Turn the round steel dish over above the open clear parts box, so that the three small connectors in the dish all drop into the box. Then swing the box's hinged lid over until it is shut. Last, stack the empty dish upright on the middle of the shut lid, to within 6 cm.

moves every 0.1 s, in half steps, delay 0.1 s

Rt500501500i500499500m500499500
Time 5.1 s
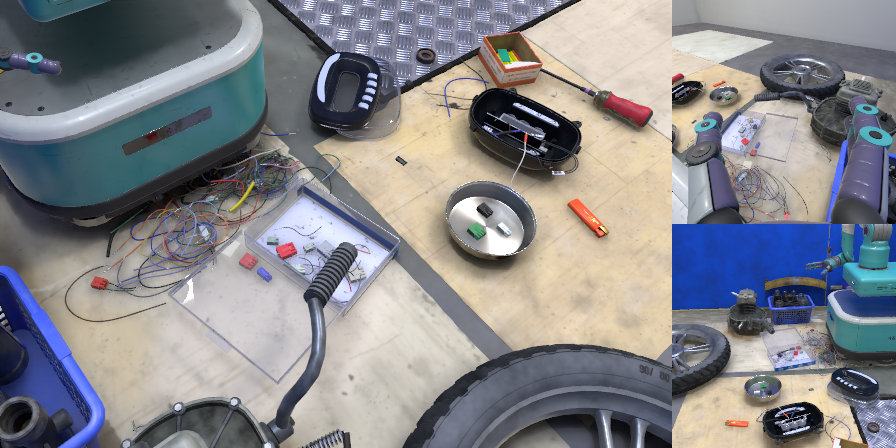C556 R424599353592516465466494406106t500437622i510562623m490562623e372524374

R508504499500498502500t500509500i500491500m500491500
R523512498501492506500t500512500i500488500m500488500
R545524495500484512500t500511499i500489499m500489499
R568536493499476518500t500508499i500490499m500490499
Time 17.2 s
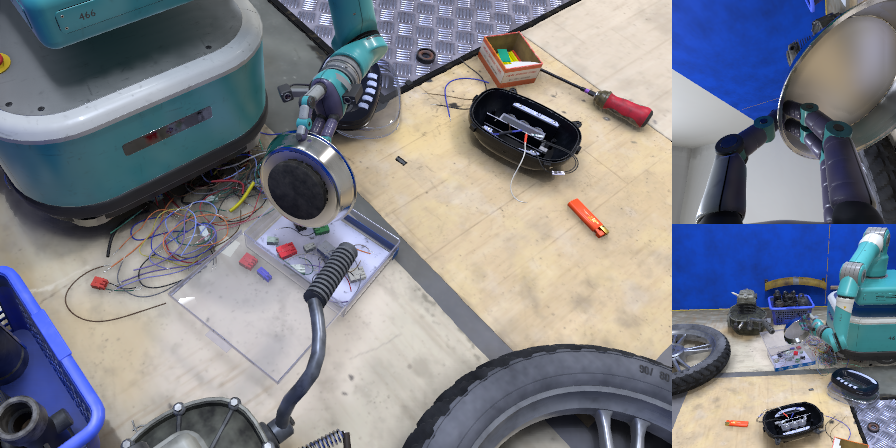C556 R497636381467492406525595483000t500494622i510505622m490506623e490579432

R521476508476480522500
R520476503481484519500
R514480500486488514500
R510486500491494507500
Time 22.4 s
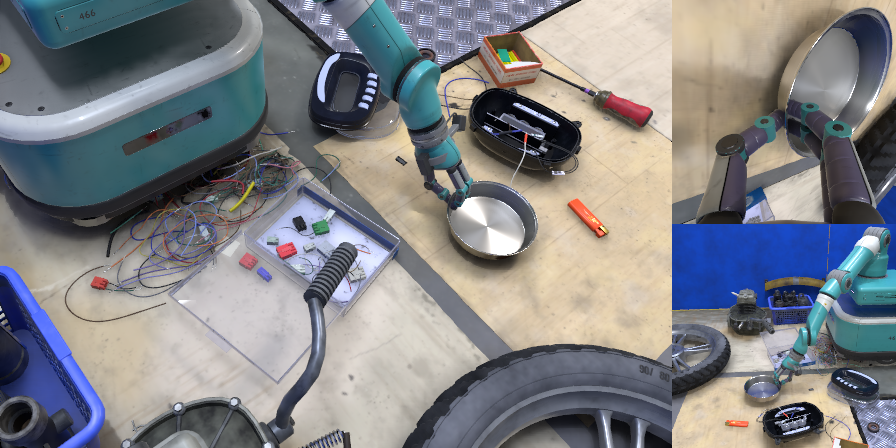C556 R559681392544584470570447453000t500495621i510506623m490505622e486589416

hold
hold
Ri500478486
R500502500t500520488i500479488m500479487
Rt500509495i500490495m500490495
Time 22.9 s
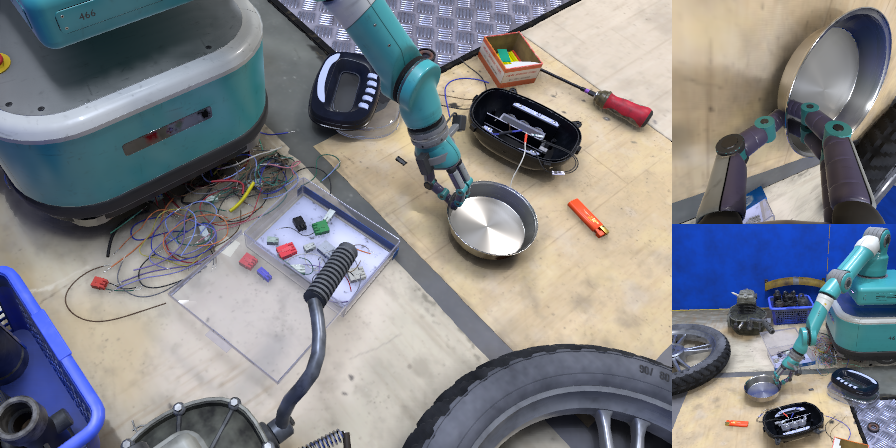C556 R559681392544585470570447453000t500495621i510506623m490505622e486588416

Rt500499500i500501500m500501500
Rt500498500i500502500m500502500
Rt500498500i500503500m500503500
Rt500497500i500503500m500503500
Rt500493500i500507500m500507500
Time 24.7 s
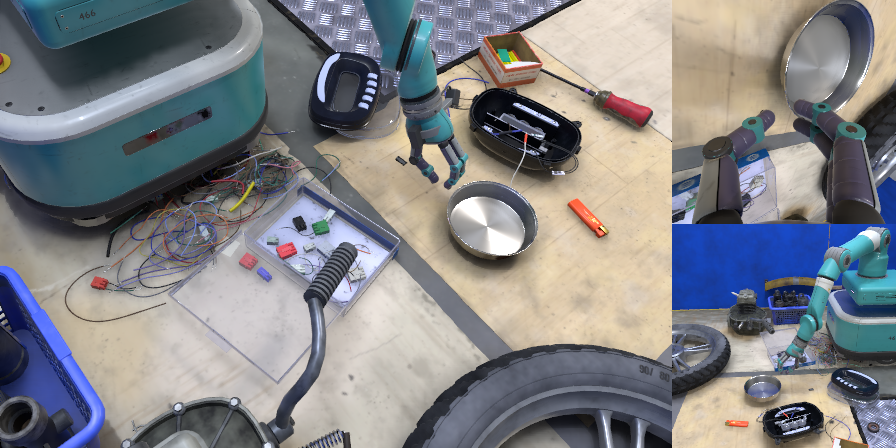C556 R550668394537588470574452452016t500485622i510515623m490514623e493563416

R391486474499502516500
R386492469499502516500
R382498468499502516500
R382500468502502514500
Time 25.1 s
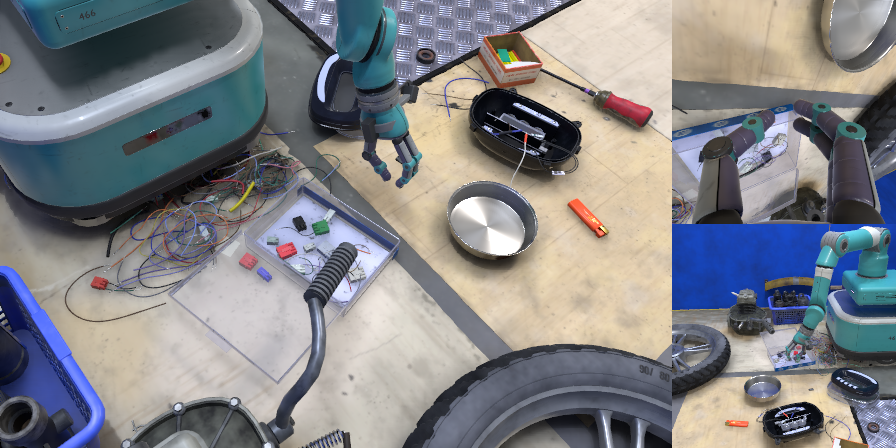C556 R529665389528591469577460451016t500485622i510515623m490514623e493550411

R383502470504502513500
R385504473504502511500
R382504476507502507500
R386504479512500500500
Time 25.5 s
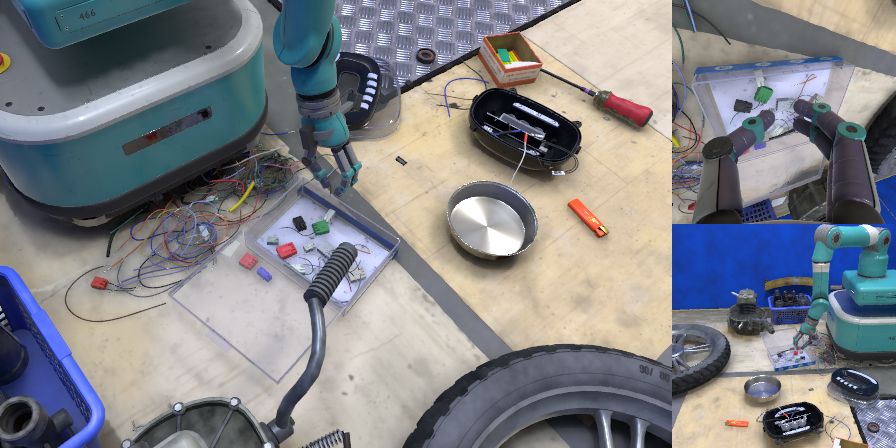C556 R505665384520594471580467450016t500485622i510515623m490514623e490546402

R395504484517500493500
R420506493516500490500
R452504498512500490500
R480502499507500493500
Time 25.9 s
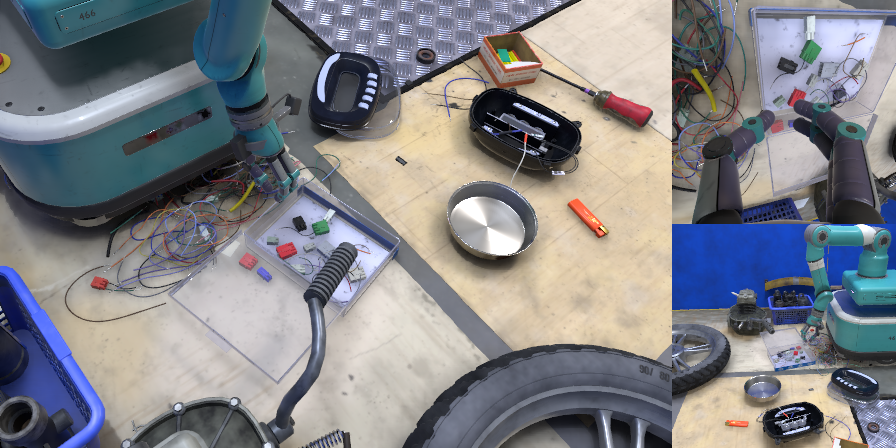C556 R484666381524595481579470447016t500485622i510515623m490514623e481547385

R494500499
hold
hold
R502508500
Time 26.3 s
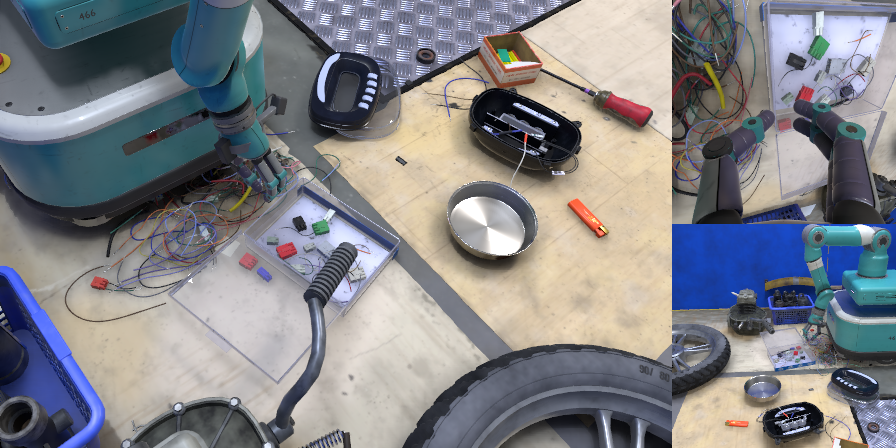C556 R481666381527595484578469446016t500485622i510515623m490514623e479548381

R504516499
R504528499
R505536497502500502500
R504542499506500503500
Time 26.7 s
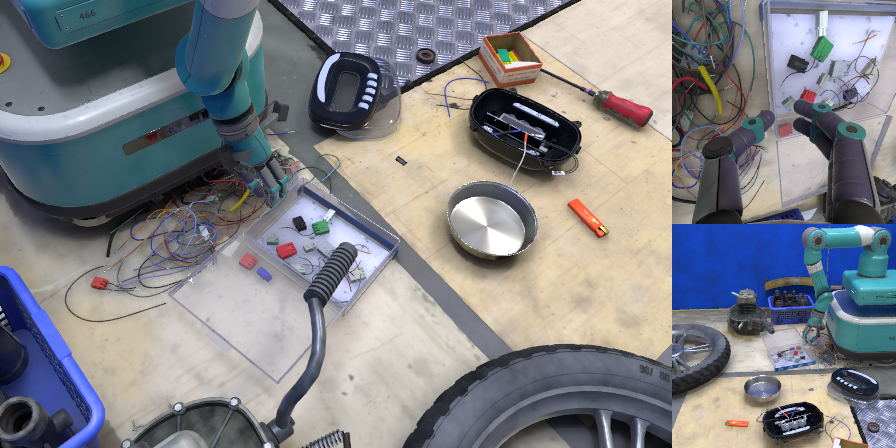C556 R482670381527595484578469446016t500485622i510515623m490514623e479551381

R500544500507500505500
R493542503509500508500
R487536508511500510500
R477520516514498511500
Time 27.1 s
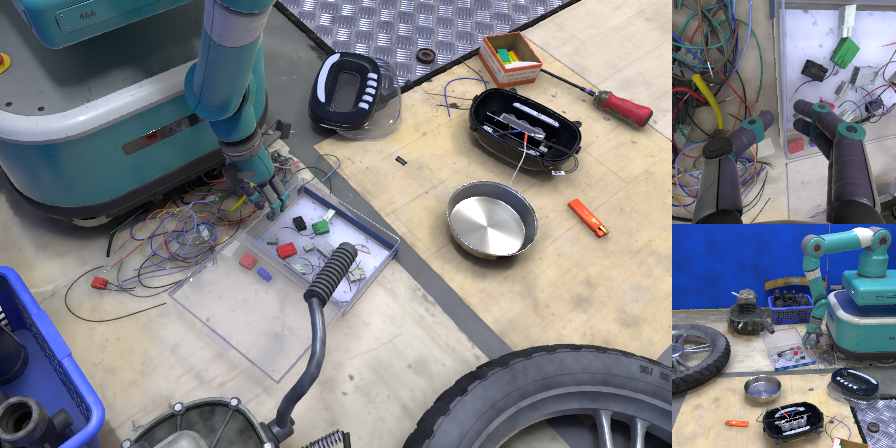C556 R482679382522597489579475444016t500485622i510515623m490514623e479558380

R468504521516498513500
R465498525516498515500
R468498523516500515500
R475498518512500512500
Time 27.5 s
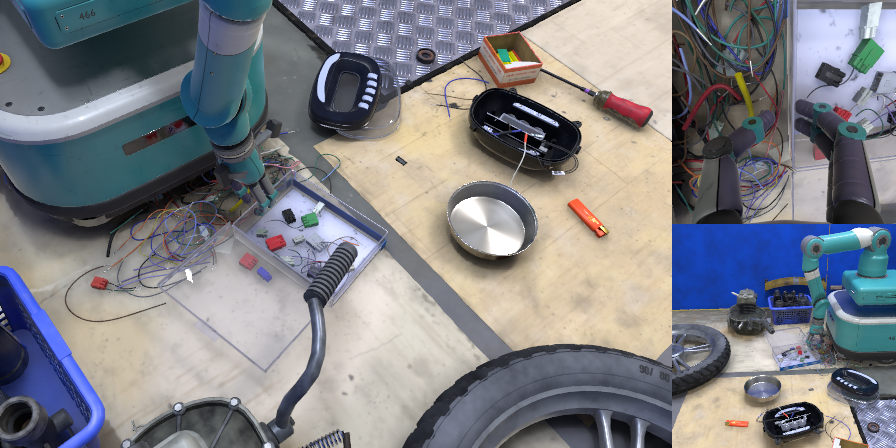C556 R475680386514599500581489443016t500485622i510516623m490515623e477560379

R482498511509500510500
Ri500499500
hold
Ri500498500
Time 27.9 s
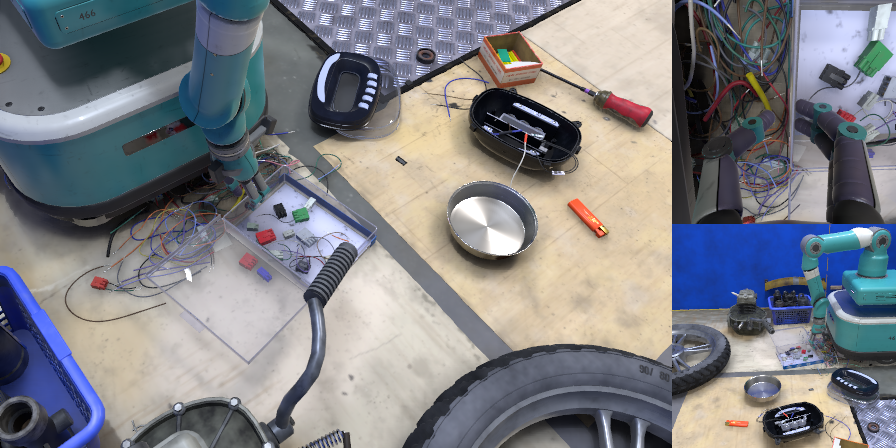C556 R472680388509600505582496443017t500485622i510516623m490515623e476559378

hold
hold
R500484500t500494500i500504500m500506500
R503464496502498500500t500486500i500514500m500514500
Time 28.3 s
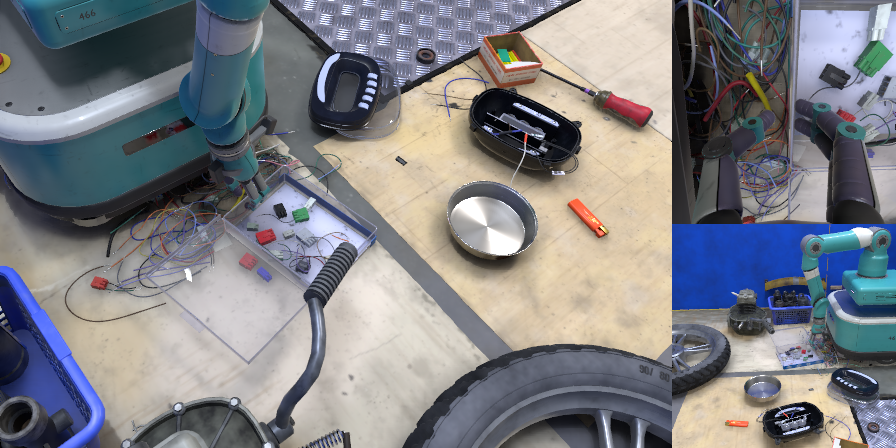C556 R472680388509600505582496443017t500485622i510516623m490515623e476559378

R504438487505494497500i500514500
R502422474506488491500i500509500m500508500
R498430453504480487500t500497500
R492450436503474482500m500501500
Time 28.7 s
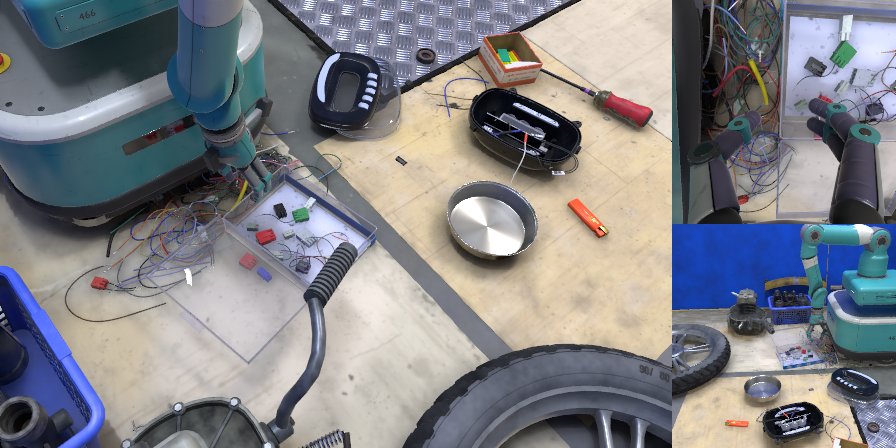C556 R473667385512599508585494447042t500472622i510528623m490527623e473547375

R487468423499472480500
R481478418496470477500
R477486417494468477500
R473490416490466476500
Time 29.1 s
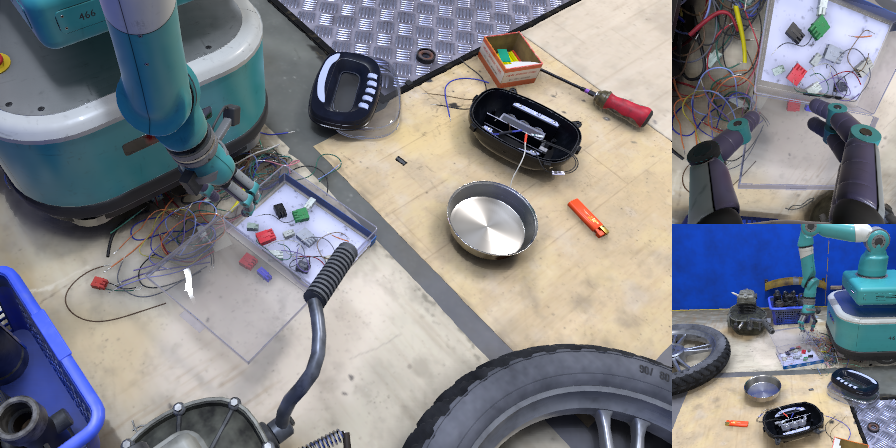C556 R470660369525596510592480466043t500471622i510528623m490528623e458540364

R469492418488464476500
R465494417488464476500
R459498418486460477500
R456502422486456477500
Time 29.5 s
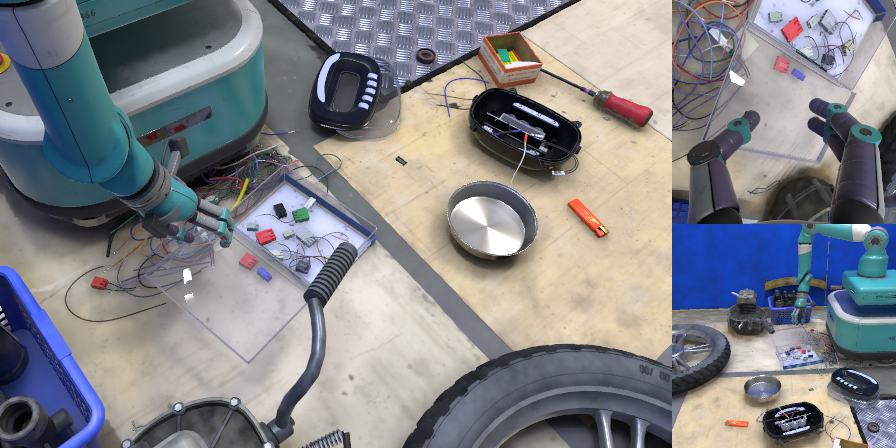C556 R463659352539592511592462492043t500471622i510528623m490528623e441541356

R459510430488452478500
R461520441489452480500
R470522462492460487500
R483518481497474491500
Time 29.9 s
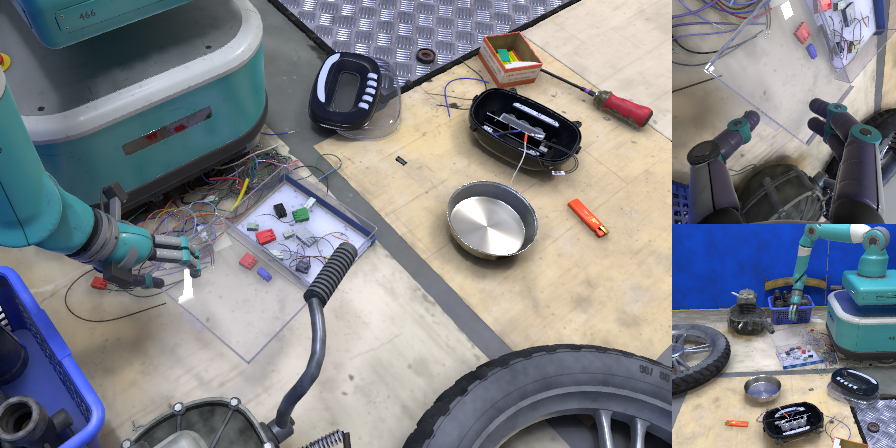C556 R454661339547586517583449525043t500471622i510528623m490528623e427549352

R495508495499486496500
R498502498
R500500500
hold
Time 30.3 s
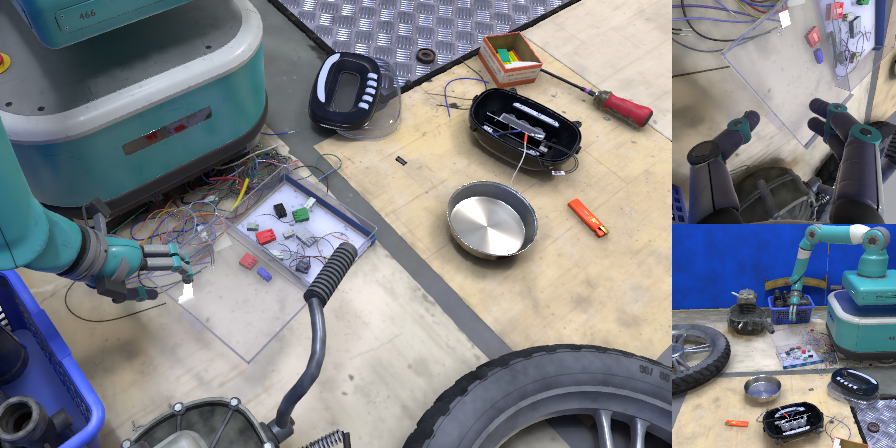C556 R453663338548585521579448533043t500471622i510528623m490528623e424554352

hold
R500508500500502500500
R498518502500502498500
R495530505501504494500
R494540511504504490500
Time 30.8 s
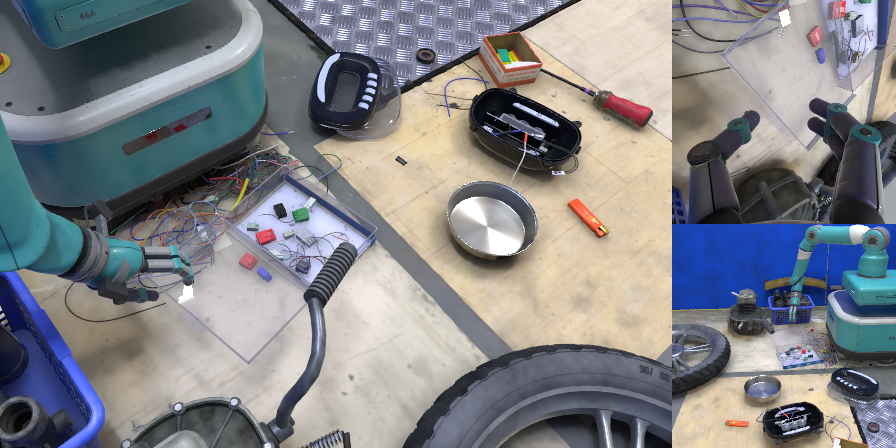C556 R453665338549585521579447532043t500471622i510528623m490528623e424556352

R495542515504504488500
R499538518504504490500
R502528523504504490500
R508516526504502490500
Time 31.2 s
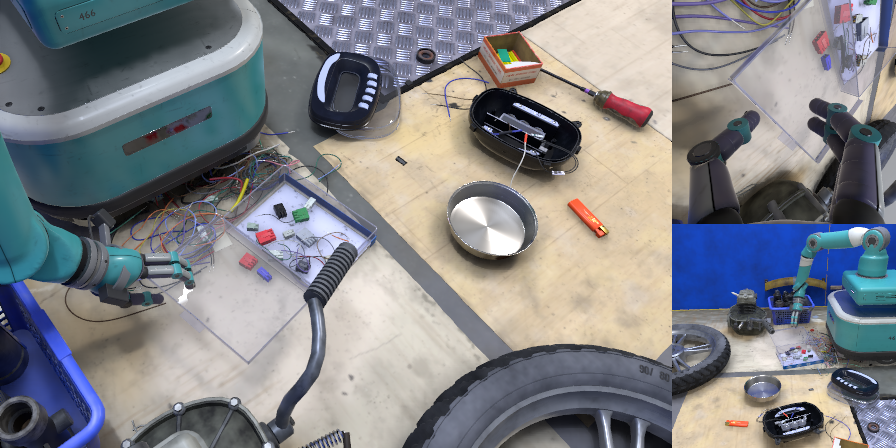C556 R452673341555581521576441528043t500471622i510528623m490528623e421565352

R511492518
R511470510
R509452506
R513442506497498504500
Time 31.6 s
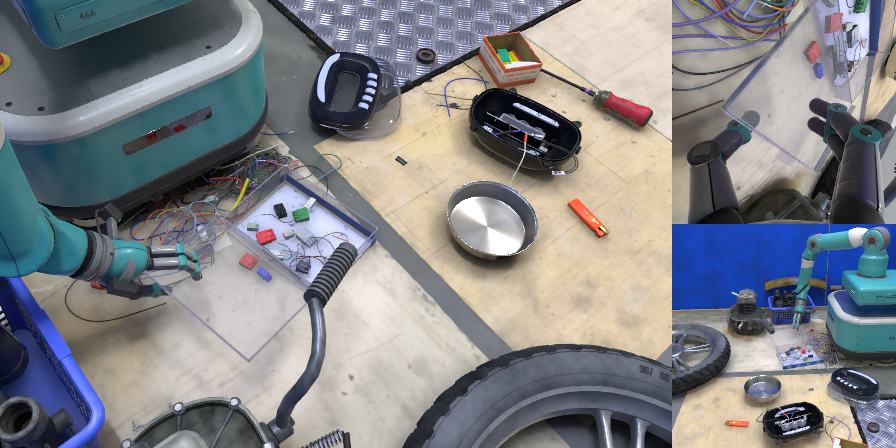C556 R454672345559578522573438527043t500471622i510528623m490528623e421565352

R518438511497498508500
R523434518496498510500
R530436527496498512500
R537440535493496515500
